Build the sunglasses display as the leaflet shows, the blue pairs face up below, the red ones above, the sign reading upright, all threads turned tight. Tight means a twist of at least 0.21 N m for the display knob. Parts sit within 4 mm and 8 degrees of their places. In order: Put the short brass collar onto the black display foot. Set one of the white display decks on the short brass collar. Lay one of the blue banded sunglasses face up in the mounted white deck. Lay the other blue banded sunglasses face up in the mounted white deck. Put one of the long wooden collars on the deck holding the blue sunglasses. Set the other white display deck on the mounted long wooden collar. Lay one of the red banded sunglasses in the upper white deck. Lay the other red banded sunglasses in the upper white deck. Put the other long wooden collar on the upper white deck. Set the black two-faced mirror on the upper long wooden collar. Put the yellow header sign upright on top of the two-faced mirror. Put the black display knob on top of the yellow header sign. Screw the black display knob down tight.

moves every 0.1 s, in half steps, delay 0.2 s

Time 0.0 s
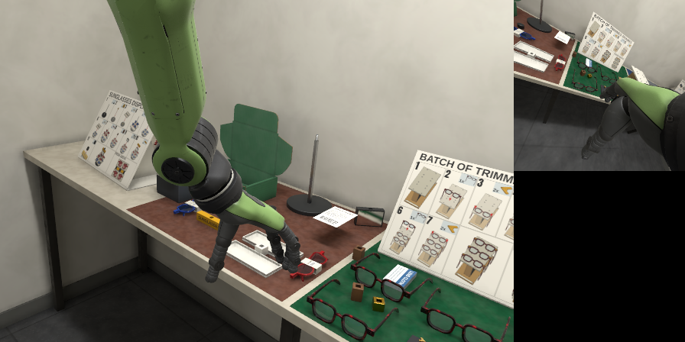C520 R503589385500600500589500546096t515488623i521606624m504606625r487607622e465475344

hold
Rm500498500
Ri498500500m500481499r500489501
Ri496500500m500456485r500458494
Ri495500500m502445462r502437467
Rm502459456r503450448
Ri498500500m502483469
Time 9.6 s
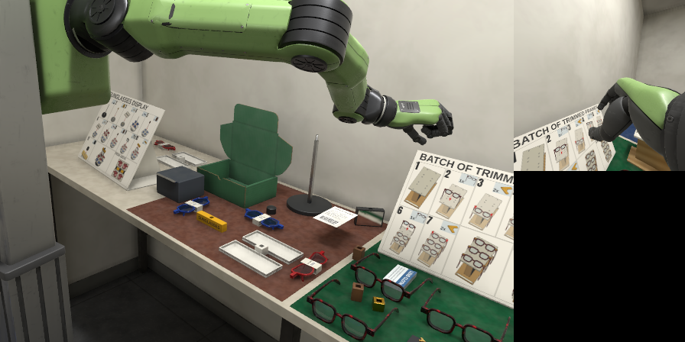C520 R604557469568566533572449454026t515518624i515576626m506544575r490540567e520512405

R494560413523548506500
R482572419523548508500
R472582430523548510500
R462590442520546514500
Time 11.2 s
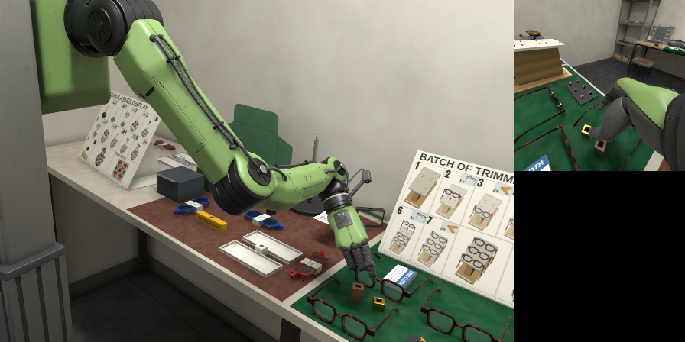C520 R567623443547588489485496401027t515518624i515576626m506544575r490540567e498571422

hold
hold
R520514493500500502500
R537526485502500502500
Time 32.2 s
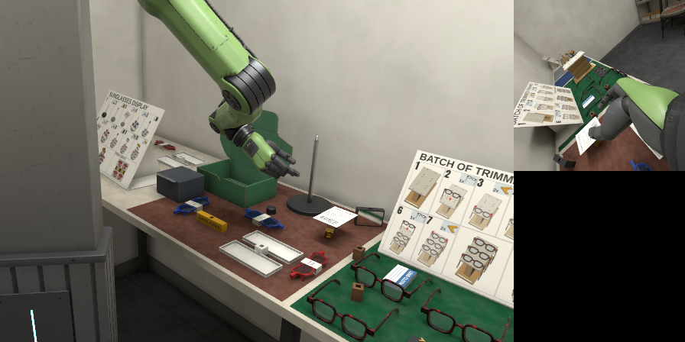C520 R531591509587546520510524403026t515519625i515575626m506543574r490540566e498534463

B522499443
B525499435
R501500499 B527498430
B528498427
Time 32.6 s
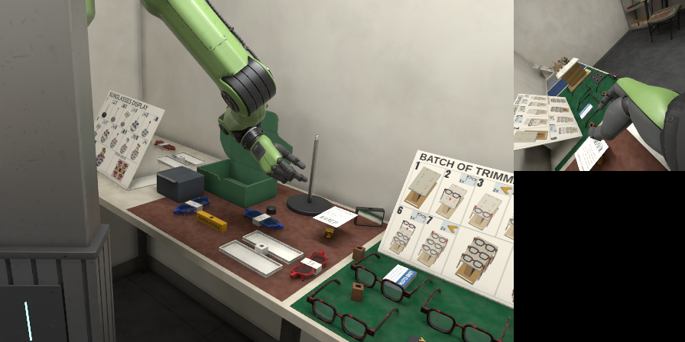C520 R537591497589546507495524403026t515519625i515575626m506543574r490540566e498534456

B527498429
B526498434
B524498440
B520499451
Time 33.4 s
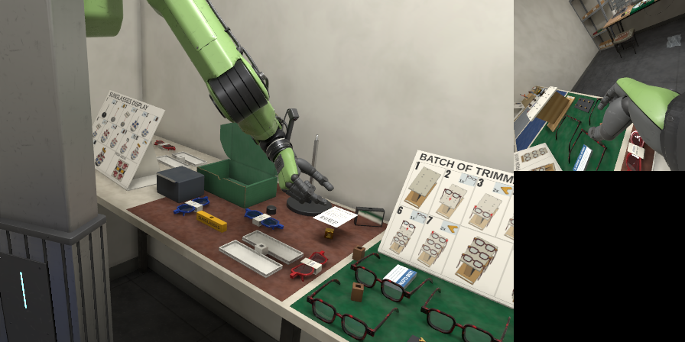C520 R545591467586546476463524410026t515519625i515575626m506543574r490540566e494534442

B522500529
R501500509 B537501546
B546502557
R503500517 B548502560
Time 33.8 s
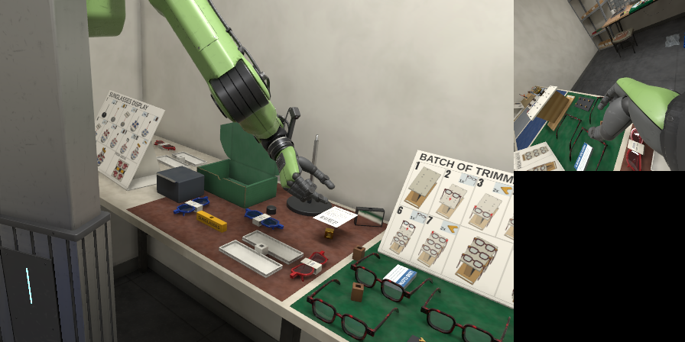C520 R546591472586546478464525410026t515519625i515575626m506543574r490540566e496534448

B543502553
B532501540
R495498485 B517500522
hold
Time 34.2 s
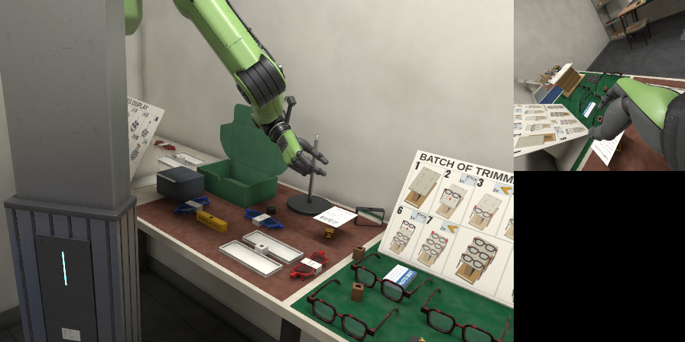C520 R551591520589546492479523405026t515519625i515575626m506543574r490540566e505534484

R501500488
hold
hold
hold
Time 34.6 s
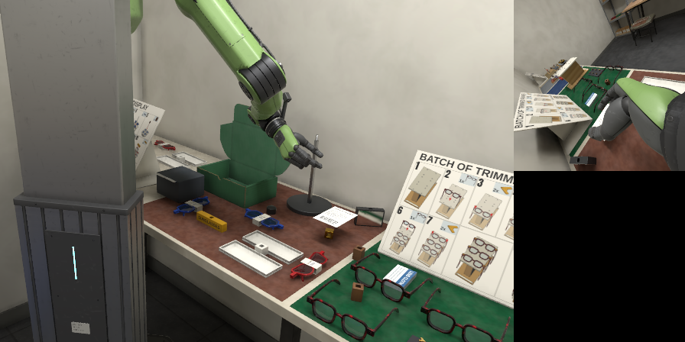C520 R550591528589546496483524404026t515519625i515575626m506543574r490540566e506534493

hold
hold
hold
hold
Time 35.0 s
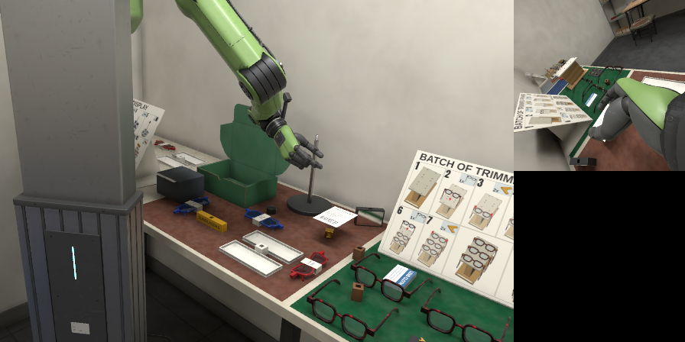C520 R550591528589546496483524404026t515519625i515575626m506543574r490540566e506534492

hold
R499504502
R500516500e500516500
R500530500e500532500
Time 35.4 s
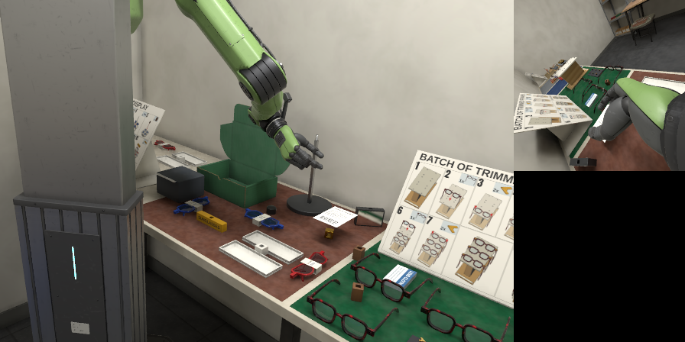C520 R550591528589546496483524404026t515519625i515575626m506543574r490540566e506534492

R500544500e499542502
R499554502e496548502
R499552502e497548501
R499546502e500544500
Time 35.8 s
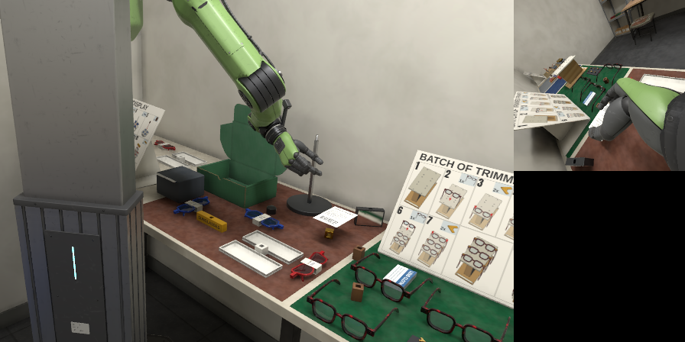C520 R550598527589546496483524404026t515519625i515575626m506543574r490540566e506540492

R497546501e500544500
R497546501e499544502
R499544502e500544500
R499540502e500542500
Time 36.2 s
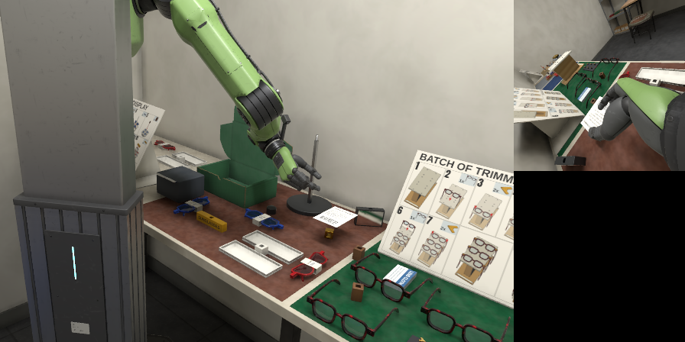C520 R550609528588546496483524405026t515519625i515575626m506543574r490540566e505550492

R499532502e504540498
R499518502e503524499
hold
hold
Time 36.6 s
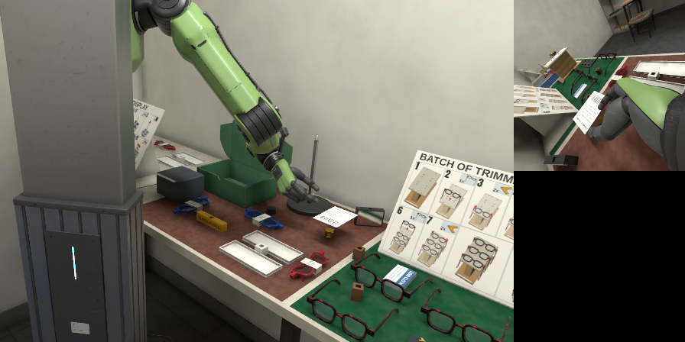C520 R550618528589546496483524404026t515519625i515575626m506543574r490540566e506561492

hold
hold
R501514527502500508500t500501500i500498500
R501532552501502516500t500506499i500493499r500500499
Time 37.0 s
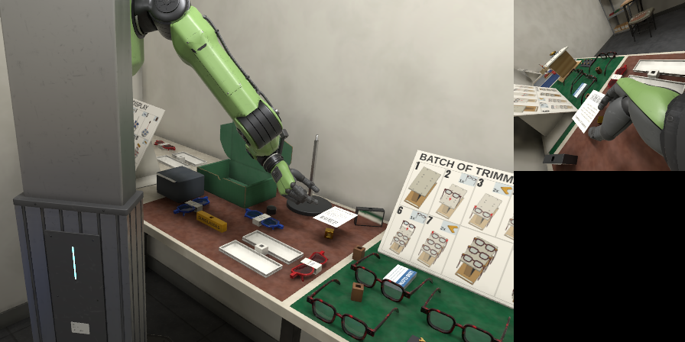C520 R550618528589546496483524404026t515519625i515575626m506543574r490540566e506561492

R495558528490508522500t500503500i500497500r499500500
R491580489476514527500t500505499i500494499r500500499
R498572474474512528500t500499500i500501500r500500501
R506548480480508522500
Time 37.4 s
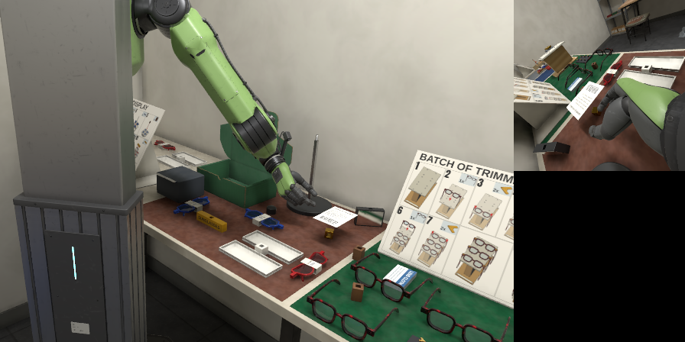C520 R550625534583555492478519404020t515522624i515571625m506543574r490540566e502567500

R504524491488504514500
hold
hold
hold
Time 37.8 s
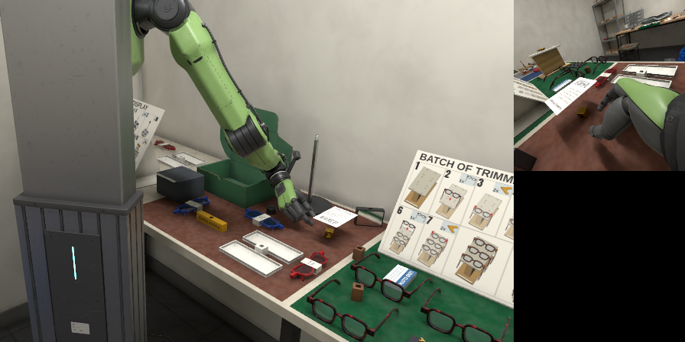C520 R550637529572565477470499405021t515522624i515572625m506543574r490540567e498572509

R503502488498504496500
R507504478496508495500
R514508473495510494500
R521510469496508495500
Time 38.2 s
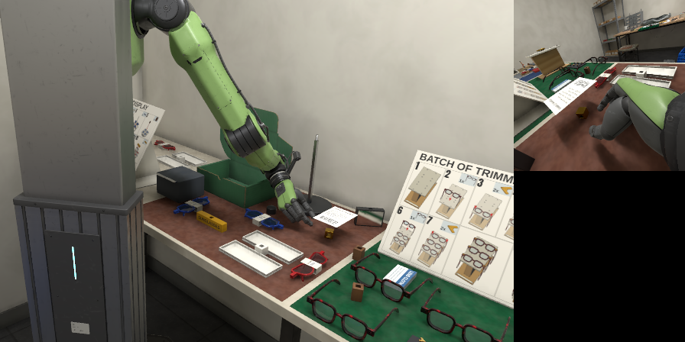C520 R550637528573564476469499405021t515522624i515572625m506543574r490540567e498572509

R529514472
R533516477501500498500
R530512484
R524508490503498499500
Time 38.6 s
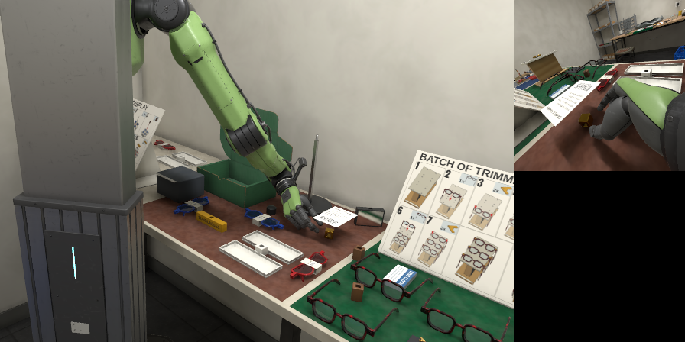C520 R555640521574561470464498407021t515522624i515572625m506543574r490540567e500571511

R517506492
R512502493500498500500
R507500497
hold
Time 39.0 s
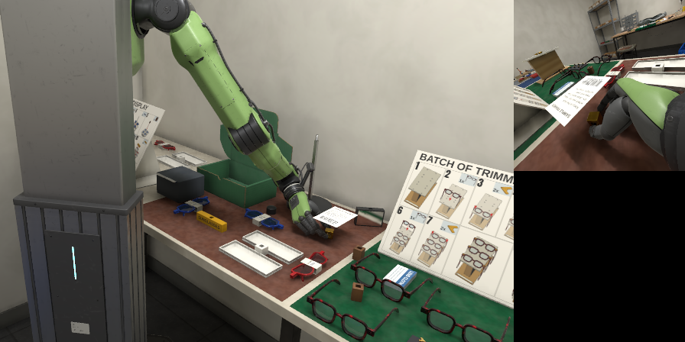C520 R560642519574561471465499406021t515522624i515572625m506543574r490540567e500571511

hold
hold
Rt500505500i500496500
hold
Ri500496500
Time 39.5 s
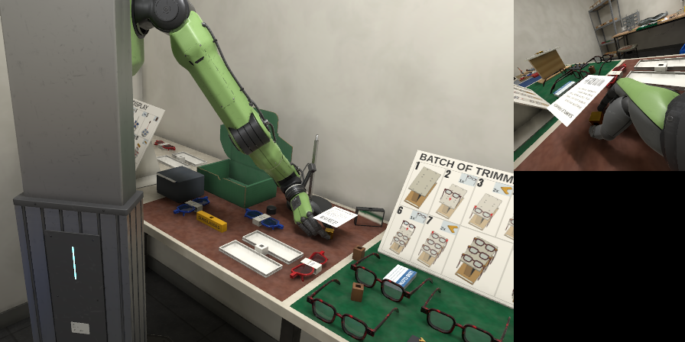C520 R561642518574561472465499406021t515522624i515572625m506543574r490540567e501571511

Rt500504500i500495500
Rt500504500
Rt500504500i500495500
Rt500504500i500495500
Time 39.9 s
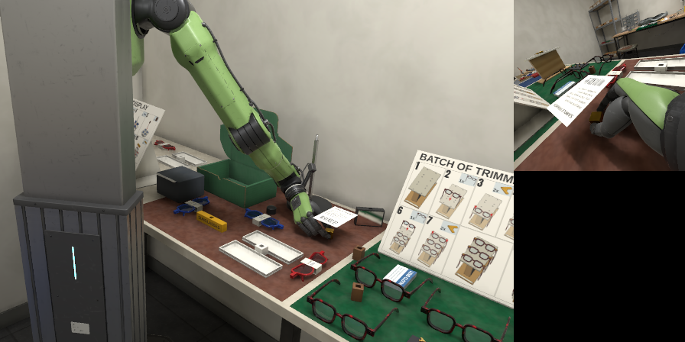C520 R561642518574561472465499406011t515528624i516565625m507543574r490540567e501571511

Rt500504500i500495500
Rt500500499i500499500
Rt501504498i501495498m500500499r500500499
Rt501507498i501492497m500500497r500500497
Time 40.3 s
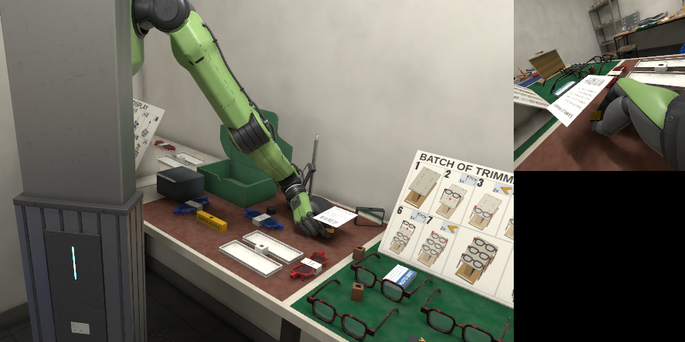C520 R561642518574561472465499406007t515531625i515562626m507543574r490540567e501571511

hold
Rt501508498m500500497r500500497
Rt500505499i500497499m500500497r500500497
Rm500500497r500500497
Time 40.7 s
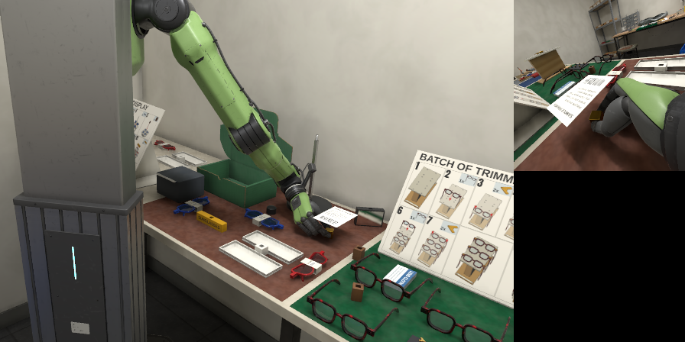C520 R561642518574561472465499406005t515531624i516560625m507544571r490540564e501571511

Ri501496499m500500497r500500497
Rm500500497r500501497
R496498502
R492496504
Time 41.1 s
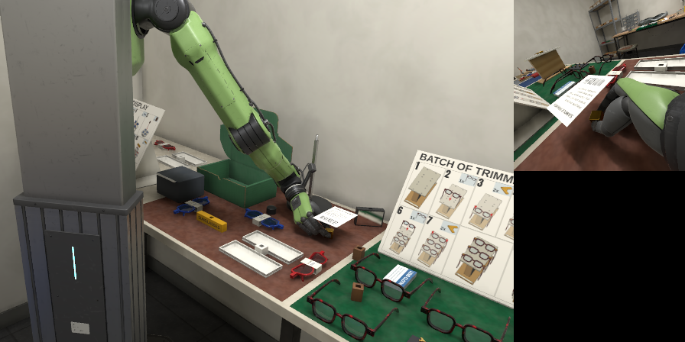C520 R561642518574561472465499406005t515532624i516561625m507544568r490540560e501571511

R487492508499502497500
R482488512499504497500
R476484517
R470480526498500503500t502506498i501494498m500501499r500501499
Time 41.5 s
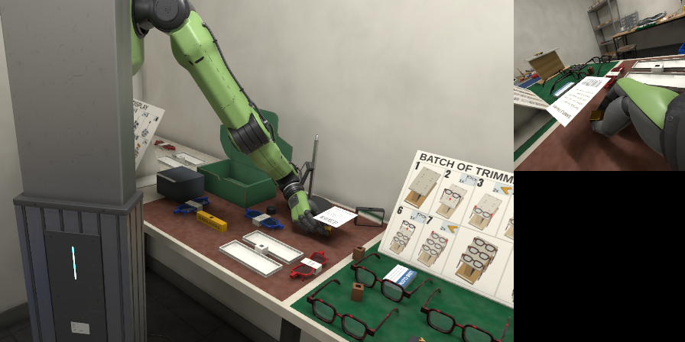C520 R559640520574560471464499407005t515532624i516561625m507544566r490541559e500571511

R466486528500496507500t502507498i501493498m500501498
R469496532502492511500t502509498i501491498m500501498r500501498
R470504533503492514500t502510497i501490497m500500498r500501498
R472508537504494512500t501511497i501489496
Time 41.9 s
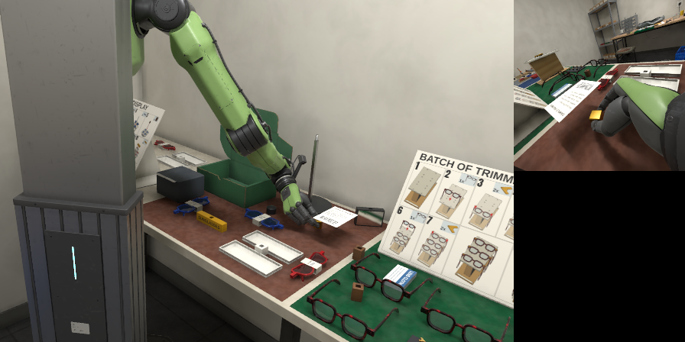C520 R552638525573562472466498406005t515532624i516560625m507545565r490542558e499572510

R476510535506496509500t502512497i502488496
R481510528504498508500i502489496
R484508520504500505500
R488506514t501512496
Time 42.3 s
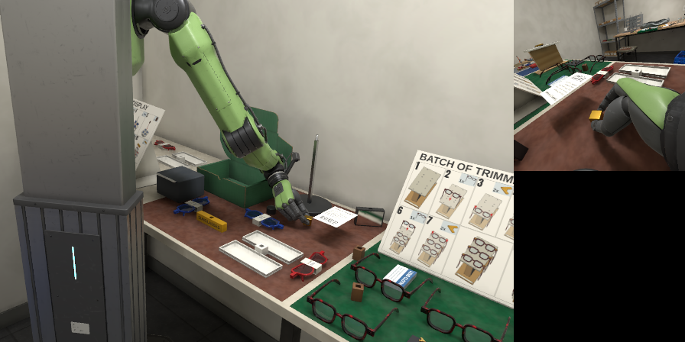C520 R547640533568569477470498405004t516533624i516559625m507545563r490543556e497573512

R493504510502500501500
hold
hold
R500500500500500500500
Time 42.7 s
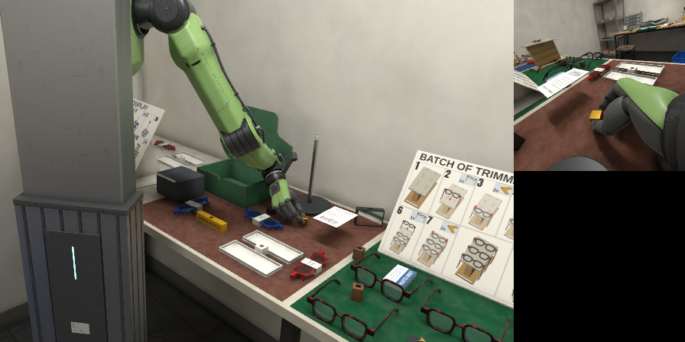C520 R545641535567571478470499405004t516533624i516560625m507545563r490543556e495575514

hold
Rt501506498i501494498
Rt500500501i500499500
Rt500499500i500501500
Rt500498500i500503500
Rt500497499i500504500
Rt500492500i499509500m500500502r500499502
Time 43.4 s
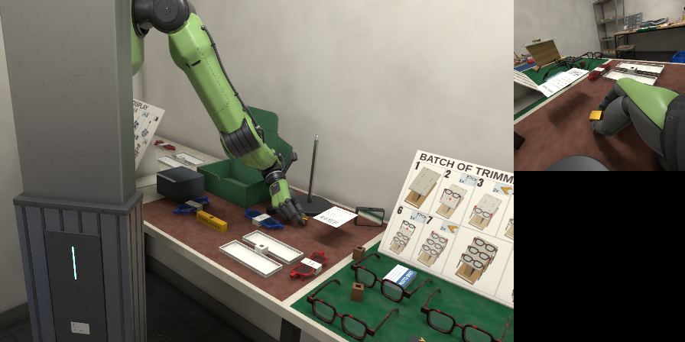C520 R545641535567571478470499405007t515531624i516561625m507545563r490543556e495575514

Rt500488500i499513500m500500506r500499505
Rt500491500i499510500m500498507r500499505
Ri500504500m499499507r500499506
Rt500499500m499500505r500499505
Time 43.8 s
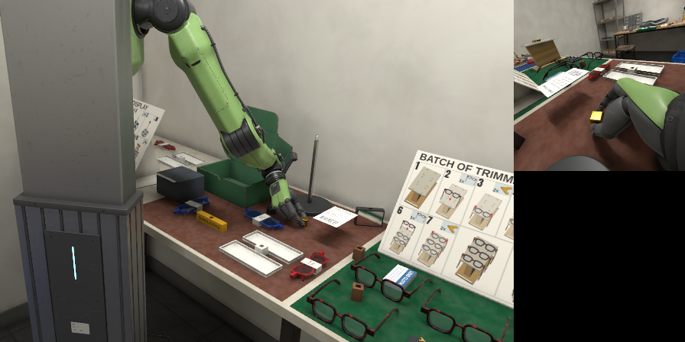C520 R545641535567571478470499405019t515524624i515570625m507544566r490542558e495575514

Rr500499504
Rm500500502
hold
Rr500500501
